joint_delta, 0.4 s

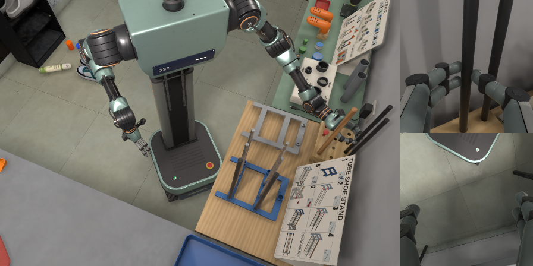R joints -53 11 130 7 -76 -23, 134 -261 58, 0 1 -100, 87 49 0, 126, tips 0 -75 146, 12 74 147, -12 74 147. L joints -12 39 66 47 30 88, 512 615 178, 95 32 0, 32 -95 0, 9, tips 0 14 145, 12 -12 147, -12 -13 146. Torso joints 817. Base. Camera 832 -210 1334, -44 17 -88, 36 93 0

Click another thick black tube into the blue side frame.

Rt500500500i500500500m500500500 L346621695797526314491t500473485i500522489m500520490 B500500500
